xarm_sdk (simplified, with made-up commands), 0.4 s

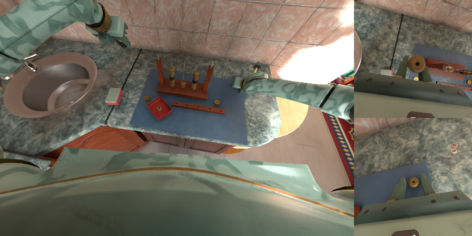R 596 -309 33, 66 -8 -74, -12 -99 -1, 38. L 565 252 263, 54 -6 -84, -12 -99 -1, 26. Base. Camera 102 4 558, 44 3 -90, 7 -100 0
right.set_servo_cartesian([596.4, -308.6, 33.4, -179.6, -41.9, -7.1])
right.set_gripper_position(295)
left.set_servo_cartesian([564.9, 252.2, 262.9, -179.6, -33.2, -6.8])
left.set_gripper_position(199)
base.move(0.0, 0.0, 0.0)

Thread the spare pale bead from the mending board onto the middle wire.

right.set_servo_cartesian([596.2, -308.4, 28.6, -179.6, -42.0, -7.1])
left.set_servo_cartesian([564.7, 252.3, 263.0, -179.6, -33.2, -6.8])
left.set_gripper_position(154)
base.move(0.1, 0.1, 0.0)
